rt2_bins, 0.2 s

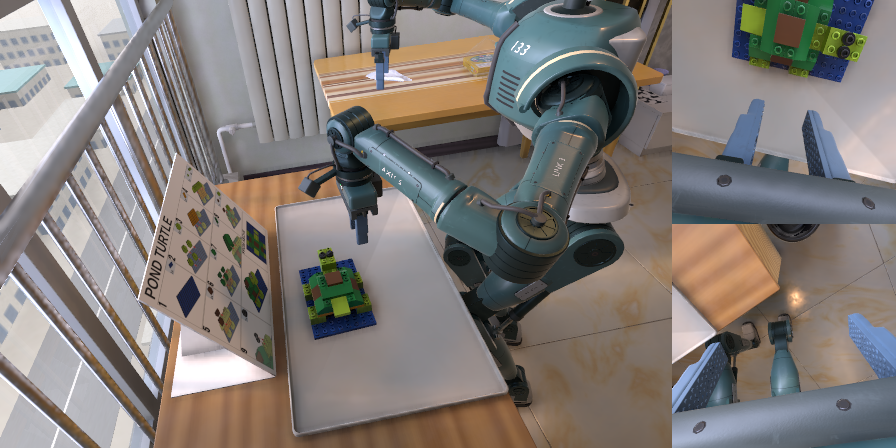R 420 -220 255, 0 0 -100, 0 -100 0, 110. L 402 359 184, -1 0 -100, 42 -91 0, 36. Base. Camera 286 943 700, 20 -74 -64, -98 -19 -8

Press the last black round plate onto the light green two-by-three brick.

1 128 128 128 128 128 128 0 128 128 128 128 128 128 171 128 128 128
